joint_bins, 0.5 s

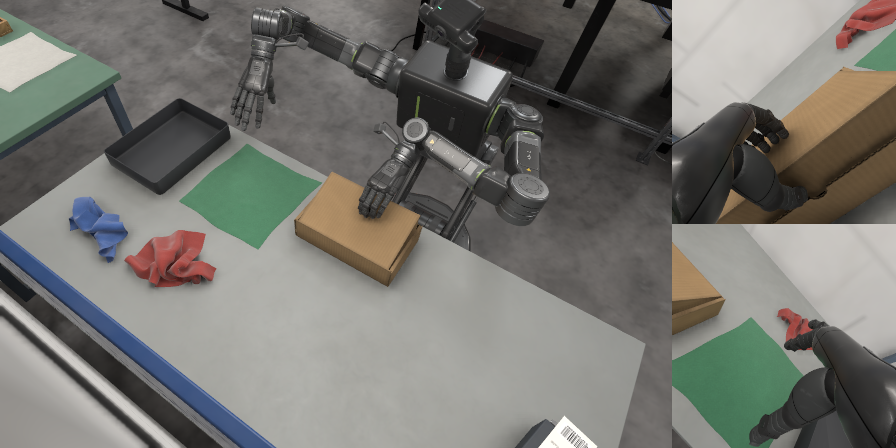R joints -28 102 71 104 102 -77 10, 465 -374 1071, 7 4 -100, 94 32 8, 96, tips 20 -13 123, 21 106 124, 4 154 102, -17 145 97, -38 123 85. L joints 109 22 -87 124 45 -97 93, 482 -2 946, 32 -1 -95, -94 9 -32, 63, tips 15 -6 124, 21 -83 125, 4 -85 125, -12 -78 122, -27 -80 109. Torso joints 174. Base. Camera 1175 321 1883, -50 -31 -80, -56 83 3

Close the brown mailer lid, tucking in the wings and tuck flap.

128 128 128 128 128 128 128 255 128 128 128 128 128 128 128 128 128 128 128 128 128 128 128 130 128 127 132 134 126 134 172 127 135 128 128 124 128 128 124 128 128 127 128 128 127 128 128 128 128 128
